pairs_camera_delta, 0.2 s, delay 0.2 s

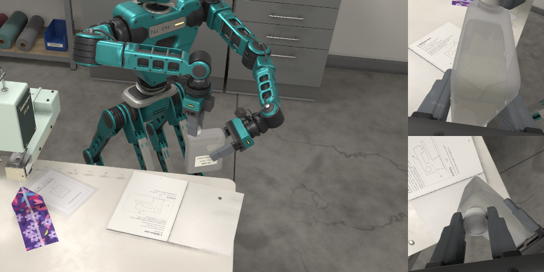R -25 -24 1492, -7 78 62, 38 -55 74, 30. L 23 41 1564, -87 49 10, -27 -61 74, 53. Camera 1155, 7 -78 -62

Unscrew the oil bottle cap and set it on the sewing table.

R: position x=-2 y=-4 z=-1 rotation rx=+0.0 ry=+0.4 rz=+0.3 grip=-30 | L: position x=+0 y=-2 z=-1 rotation rx=-0.1 ry=-0.1 rz=+0.2 grip=-7
